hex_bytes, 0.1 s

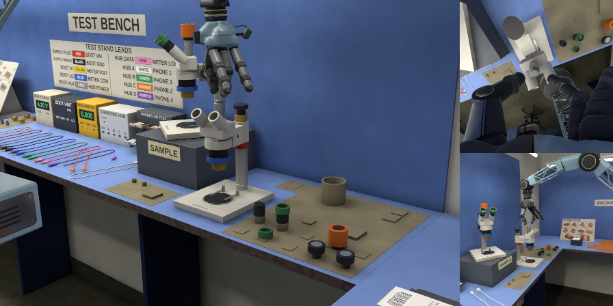R -34 256 1469, 2 100 -3, 40 -3 -91, 44, tips 0 -35 176, 30 124 158, 0 33 178, -30 124 157. Base. Camera 599, 0 29 96, 100 2 0

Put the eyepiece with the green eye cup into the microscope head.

87A8BF7F280481069BA70800800800800800800800800800800800800800800800
